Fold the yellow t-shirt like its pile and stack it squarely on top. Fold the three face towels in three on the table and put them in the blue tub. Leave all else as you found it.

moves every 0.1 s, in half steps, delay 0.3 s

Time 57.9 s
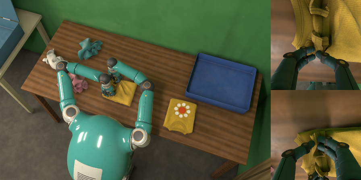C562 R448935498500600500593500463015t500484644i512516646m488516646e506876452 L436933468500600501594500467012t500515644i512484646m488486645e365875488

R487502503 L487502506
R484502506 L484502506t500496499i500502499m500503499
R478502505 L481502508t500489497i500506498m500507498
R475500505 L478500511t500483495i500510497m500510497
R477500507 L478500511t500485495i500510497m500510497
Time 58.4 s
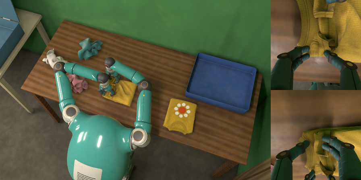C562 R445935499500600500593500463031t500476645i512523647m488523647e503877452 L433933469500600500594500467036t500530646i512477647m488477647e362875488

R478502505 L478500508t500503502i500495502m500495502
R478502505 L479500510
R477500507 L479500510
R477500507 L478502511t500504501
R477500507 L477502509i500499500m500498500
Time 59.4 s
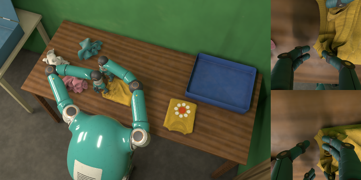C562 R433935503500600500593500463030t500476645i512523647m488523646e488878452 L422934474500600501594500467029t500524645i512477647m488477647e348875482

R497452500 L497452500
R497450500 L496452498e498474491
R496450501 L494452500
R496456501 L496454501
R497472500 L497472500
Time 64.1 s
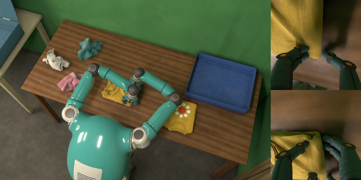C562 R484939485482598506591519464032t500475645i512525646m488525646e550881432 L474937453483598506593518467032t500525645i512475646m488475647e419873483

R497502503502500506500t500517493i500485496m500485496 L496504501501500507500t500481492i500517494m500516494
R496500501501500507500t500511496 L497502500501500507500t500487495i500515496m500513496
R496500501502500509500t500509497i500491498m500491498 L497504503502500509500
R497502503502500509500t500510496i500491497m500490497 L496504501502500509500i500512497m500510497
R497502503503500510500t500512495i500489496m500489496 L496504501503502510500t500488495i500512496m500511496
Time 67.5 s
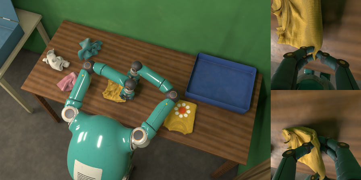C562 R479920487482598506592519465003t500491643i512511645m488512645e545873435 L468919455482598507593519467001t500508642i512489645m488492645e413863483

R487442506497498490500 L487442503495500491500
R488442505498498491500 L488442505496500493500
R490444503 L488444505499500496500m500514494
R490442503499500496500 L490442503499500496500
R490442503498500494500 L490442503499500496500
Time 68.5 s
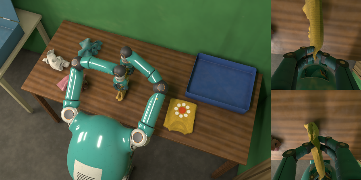C562 R473889489495600501594505466003t500492643i512511645m488512645e526855439 L462887457496600502594505467001t500508643i512490645m488492645e399850481

R490446503499498496500 L488448505499500496500
R493468504 L494466502
R498490501500500497500
hold
L500502500
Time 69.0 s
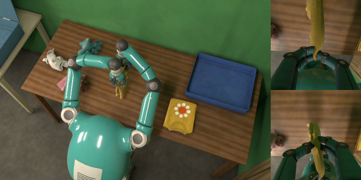C562 R470873490499600500594501467003t500492643i512511645m488512645e514844438 L459872458500600500594500467000t500508643i512490645m488492645e395845479

hold
hold
hold
hold
hold
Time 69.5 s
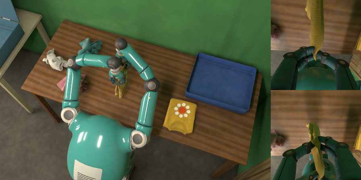C562 R470872490500600500594500467003t500492643i512511645m488512645e513844438 L459871458500600500594500467000t500508643i512490645m488492645e395844478

hold
hold
hold
hold
hold
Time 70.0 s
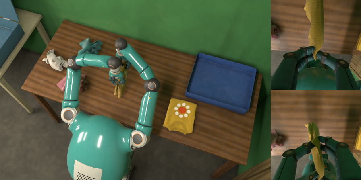C562 R470872490500600500594500467003t500492643i512511645m488512645e513844438 L459871458500600500594500467000t500508643i512490645m488492645e395844478

hold
hold
hold
hold
hold
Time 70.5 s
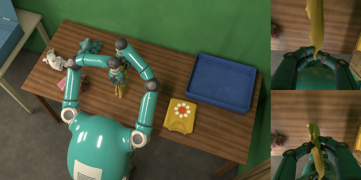C562 R470872490500600500594500467003t500492643i512511645m488512645e513844438 L459871458500600500594500467000t500508643i512490645m488492645e395844478

R506500492500510500500 L495500497500512500500
R513498484500522500500 L488498495500522500500
R517498480500528500500 L485498495500528500500e483494499
R516498479500530500500 L485498495500530500500e476486494
R516498476500532500500 L485498495500532500500e482492497
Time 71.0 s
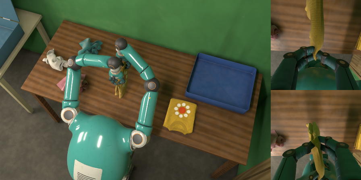C562 R470872490500600500593500464003t500492643i512511645m488512645e514844437 L458871458500600500593500464000t500508643i512490645m488492645e395844479

R516500473498534501500 L485500495498532501500
R518500472498534501500 L485498497498534501500
R518500469500536500500 L485498497500536500500e484500500
R516498466500536500500 L485498497500536500500e480492496
R514498464500538500500 L485498497500538500500e486498499
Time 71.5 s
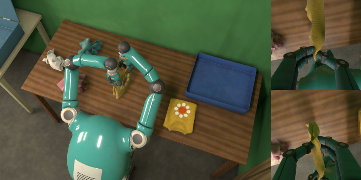C562 R474872483500600500579500439003t500492643i512511645m488512645e522842434 L454871456500600500579500439000t500508643i512490645m488492645e391843478

R514498464500538500500 L487498500500538500500e491506505
R514498464500538500500 L490500503498538501500e497508505
R512498461500538500500 L491500502498538501500e489498499
R512500461498538501500 L491500502500538500500e487496498
R509498461498538501500 L493498501500538500500e493502501
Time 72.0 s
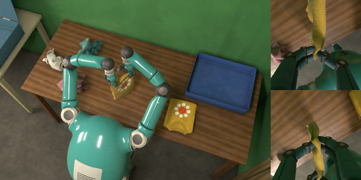C562 R479872474500600500554500416002t500492643i512511645m488512645e530840428 L450870456500600501554500416000t500508643i512490645m488492645e388844479

R506498461499538498500t500517491 L495498504500538500500
R504500462499538498500 L497498505500536500500e498502501
R504498462500536500500 L498498504500536500500e492494497
R503498463500536500500 L500498503500536500500
R501498465500534500500 L500500503500534500500
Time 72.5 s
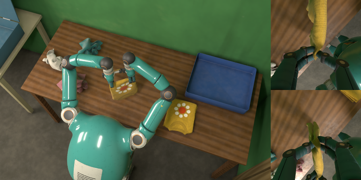C562 R481871464500600500522500402002t500492643i512510645m488511645e536838420 L448870457500600500521500402000t500508643i512490645m488492645e386845479

R500500466500532500500 L501500504500532500500e499498498
R498500467498530501500e514502488 L503498503500530500500e494488492
R498498470498528501500e510504494 L503498503500528500500
R499500474500524500500e509504495 L504500502500524500500
R498500486500516500500e506502498 L503500503500516500500
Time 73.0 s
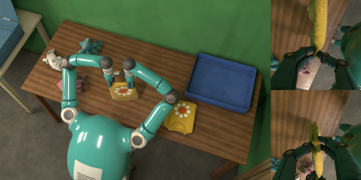C562 R482871454500600500490500401002t500492643i512510645m488511645e540835414 L448870458500600500489500401000t500508643i512490645m488492645e386844479

hold
L500500500
R500500500
hold
hold
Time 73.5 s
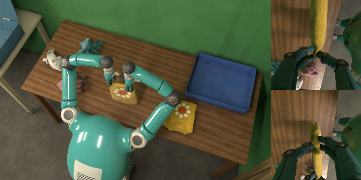C562 R481871449500600500472500404002t500492643i512510645m488511645e542835413 L449869458500600501472501404000t500508643i512490645m488492645e386844479

B500499500
B499497500
B498494500
B498491500
B497487500
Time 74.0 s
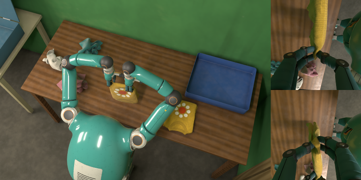C562 R481871449500600500472500404002t500492643i512510645m488511645e542835413 L449870458500600501472501404000t500508643i512490645m488492645e386844479

B496484500
B495482500
B494479500
B493476500
B493474500
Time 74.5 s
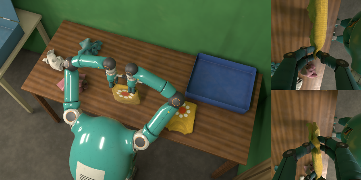C562 R486871446500600500472500404002t500492643i512510645m488511645e547835409 L453870455500600501472501404000t500508643i512490645m488492645e391844476

B493472500
B492469501
L500500500 B491467501
B491466500
B490464500
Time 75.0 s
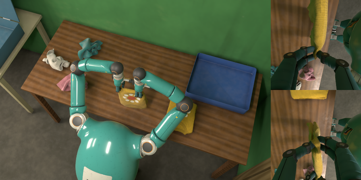C562 R497871438500600500472500404002t500492643i512510645m488511645e558835402 L465870447500600501472501404000t500508643i512490645m488492645e402844468

B490463500
B490462500
B490461500
B489460500
B489460500
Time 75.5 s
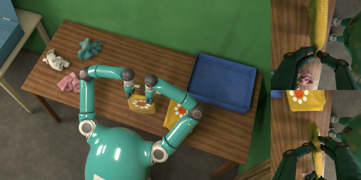C562 R513871427500600500472500404002t500492643i512510645m488511645e574835391 L480870437500600501472501404000t500508643i512490645m488492645e418844457

B489460500
B490461501
B490461501
B490462500
B490463500
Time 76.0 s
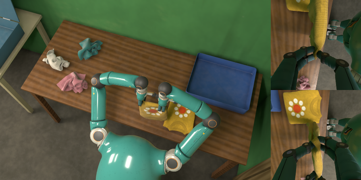C562 R531871414500600500472500404002t500492643i512510645m488511645e592835378 L499870424500600501472501404000t500508643i512490645m488492645e436844444

B490464500
B491465500
B491467500
B492469500
B492471500
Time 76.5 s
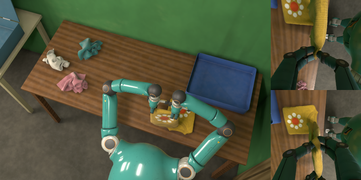C562 R549871403500600500473500404002t500492643i512510645m488511645e609835367 L516870412500600501472501404000t500508643i512490645m488492645e454844433

B493473500
B493476500
B494478500
B495481500
B496484500
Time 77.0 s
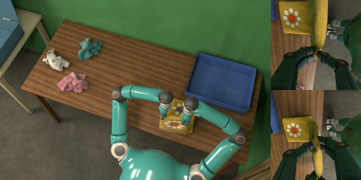C562 R563871393500600500473500404002t500492643i512510645m488511645e624835357 L530870402500600501472501404000t500508643i512490645m488492645e468844423

B497487500
B497490500
B498494500
B499497500
hold
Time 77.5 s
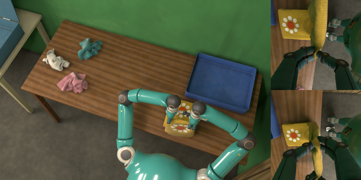C562 R571871387500600500473500404002t500492643i512510645m488511645e632835351 L539870397500600501472501404000t500508643i512490645m488492645e476844417

hold
hold
hold
hold
hold
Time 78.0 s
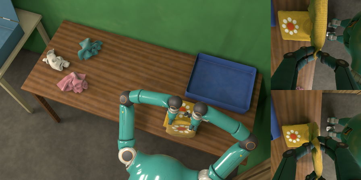C562 R573871386500600500473500404002t500492643i512510645m488511645e633835350 L540870396500600501472501404000t500508643i512490645m488492645e477844416

hold
hold
hold
R495512497 L495512497
R491526492 L491526492
R491532492 L489532491
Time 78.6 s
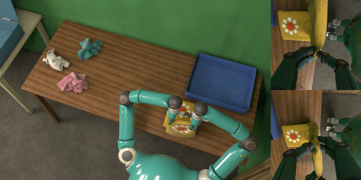C562 R573871386500600500473500404002t500492643i512510645m488511645e633835350 L540870396500600501472501404000t500508643i512490645m488492645e477844416

R491530492e506514510 L489532491
R489530491e506522519 L489530491
R489530493 L489530493
R493526498 L493528498
R498524501 L498524501
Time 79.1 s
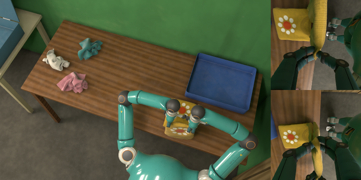C562 R570878384500600500473500404002t500492643i512510645m488511645e634837352 L538877394500600501472501404000t500508643i512490645m488492645e475847418

R503522503 L501520504
R504520507 L504520507
R506514519 L506514519e497506503
R509508532 L509508532e493498498
R511506538 L510504539e490492495
